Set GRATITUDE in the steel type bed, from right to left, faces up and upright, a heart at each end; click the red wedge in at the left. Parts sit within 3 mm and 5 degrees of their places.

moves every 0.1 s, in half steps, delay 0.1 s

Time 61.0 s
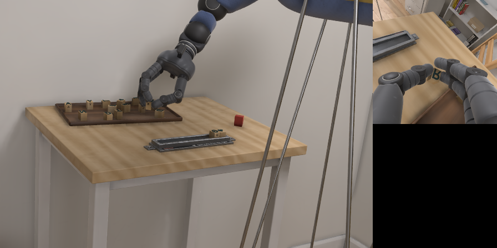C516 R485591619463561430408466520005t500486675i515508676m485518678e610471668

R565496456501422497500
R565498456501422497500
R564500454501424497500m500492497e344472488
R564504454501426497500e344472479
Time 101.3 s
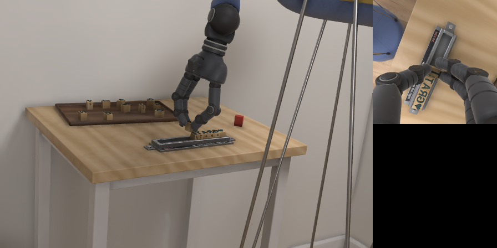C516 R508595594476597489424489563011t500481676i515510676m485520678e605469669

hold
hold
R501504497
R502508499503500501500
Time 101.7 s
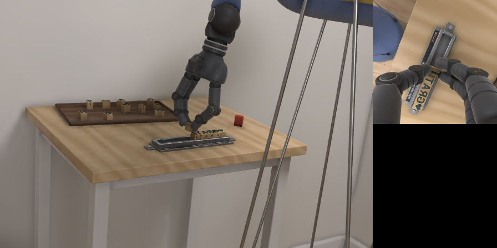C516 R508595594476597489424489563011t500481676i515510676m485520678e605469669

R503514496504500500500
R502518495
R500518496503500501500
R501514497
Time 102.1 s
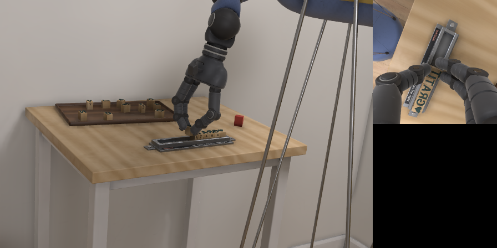C516 R509599594477597491423488563011t500481676i515510676m485520678e604471668

R504510500
R505506502m500490497
R504504500
R501502497
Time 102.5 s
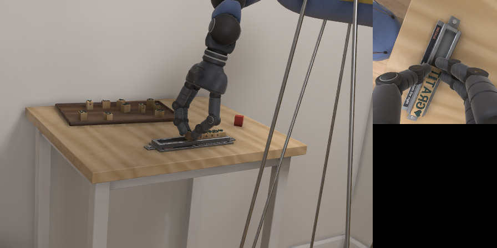C516 R509601594476597491424487563011t500481676i515510676m485520678e605473668

hold
hold
hold
Rt500503499m500495498
Rt500501500m500500501
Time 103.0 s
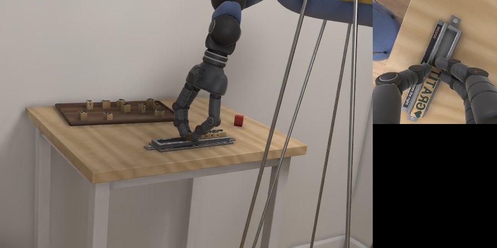C516 R509602594476597491424487563011t500481676i515510676m485520678e605473668

Rt500498500i500502500m500502500
Rt500497500i500503500m500503500
Rt500496500i500505500m500503499
Rt500495500i500510501m500504500
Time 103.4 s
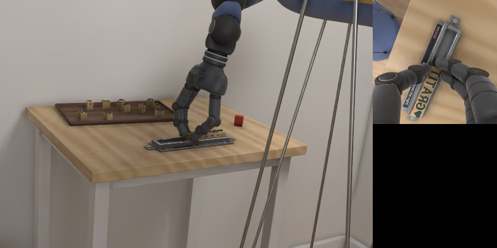C516 R509602594476597491424487563015t500479676i515511676m485523679e605473668

Rt500497500i500510501m500501500
Rt500498500i500508501
Ri500505501
hold
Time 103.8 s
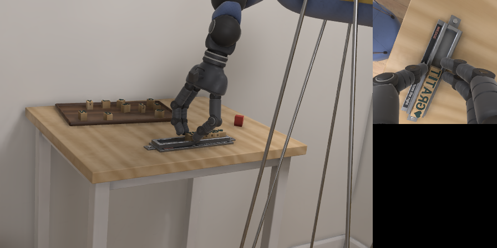C516 R509602594476597491424487563025t500475676i515521677m485525678e605473668

R501490497
R501480497
R496464509502500499500e499476507
R487450527504500495500i500501500e488464511
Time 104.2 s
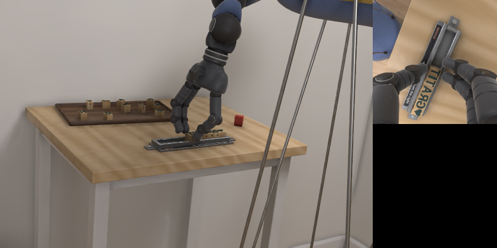C516 R509600594476597491424487563027t500475677i515523678m485525678e606472668

R475452554511498492500
R461468584519498485500
R453482602524498481500
R449490609525498480500e416482500
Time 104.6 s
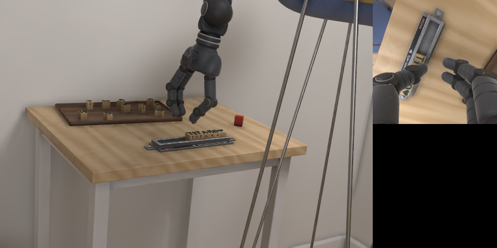C516 R505592606482598498422486561027t500475677i515524678m485524678e599466670

R450496611528498480500e412482497
R452500610528498480500e408490490
R455506599526498481500e419498489
R463510583521498484500e429502486
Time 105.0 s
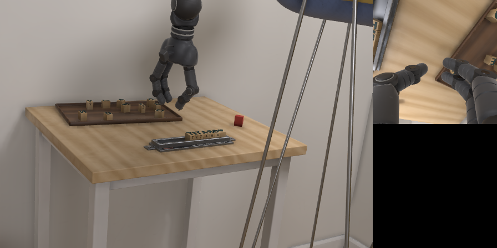C516 R495591630496599515420488558027t500475677i515524678m485524678e582462670

R473512564515498490500
R481510542509498495500
R492508520505500497500
R498502505
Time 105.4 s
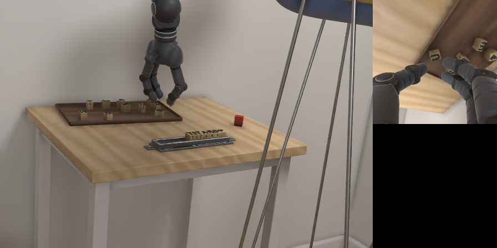C516 R489594645503597525418489556027t500475677i515524678m485524678e572463668

hold
hold
R500504496
R499514494
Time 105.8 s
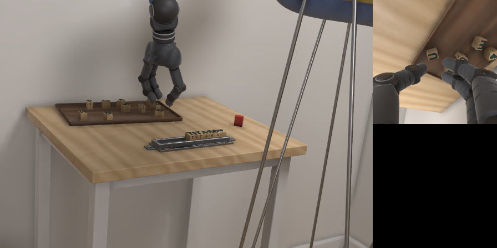C516 R489595646504597526418489556027t500475677i515524678m485524678e571463668

R499524494
R500526496
R503524496
R503518496
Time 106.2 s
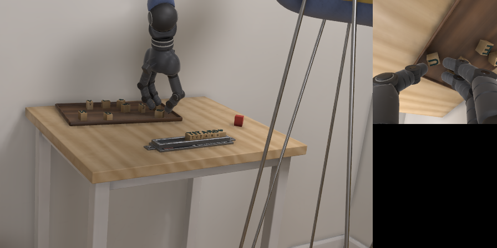C516 R488601646504597526418489556027t500475677i515524678m485524678e570466667

R501508497
hold
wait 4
R501494497
hold
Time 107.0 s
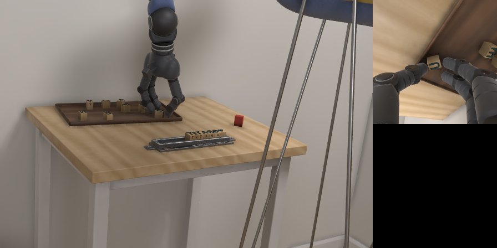C516 R489603646504597526418489556027t500475677i515524678m485524678e570467667

hold
hold
Rt500505500i500495500m500494500
hold
Rt500505500m500494499
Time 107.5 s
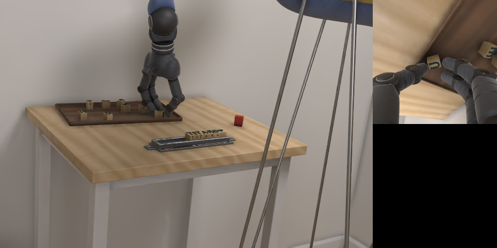C516 R489602646504597526418489556023t500477677i515522678m485522679e570467667

Rt500505500i500495500m500494499
Rt500502499i500498499m500498499
Rt500504498i500496498m500497499
Rt500507497i500494498m500497499
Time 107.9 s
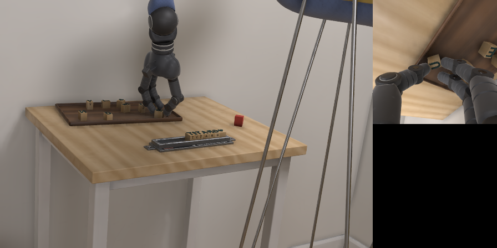C516 R489602646504597526418489556016t500480677i515521678m485516678e570467667

Ri500494498m500497499
R501490497i500493498m500497499
R501476497i500492497m500497499
R502460490500494500500e506480508
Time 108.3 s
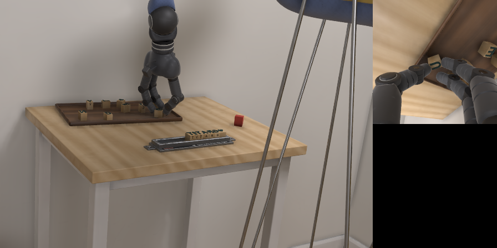C516 R489601646504597526418489556013t500481676i515521678m485513676e570467667

R507444478500480500500e514468513
R512446464500458500500e528470514
R519462451500432500500e544476515
R521480441500418500500e550482514
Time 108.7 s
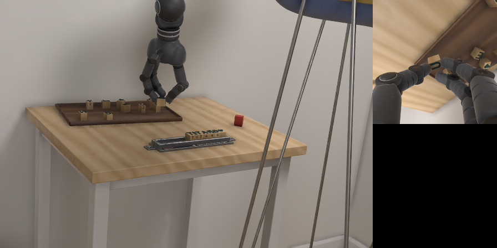C516 R490591640498597526407488536012t500481676i515521678m485512676e573461669

R520490440500416500500e554488512
R520496440497416499500e558492510
R520498440497416499500e559494509
R519498438498416501500e559492509
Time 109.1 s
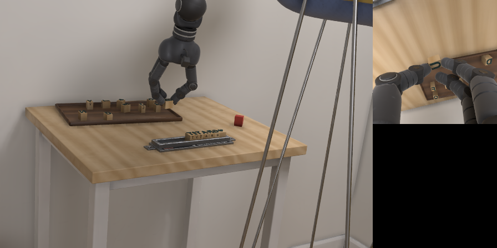C516 R494590628484597520404489474012t500481676i515521678m485512676e583458671

R518498436498416501500e554492507
R519498438498414501500e550494505
R518500436498412501500e539492504
R520502435498412501500e527492504
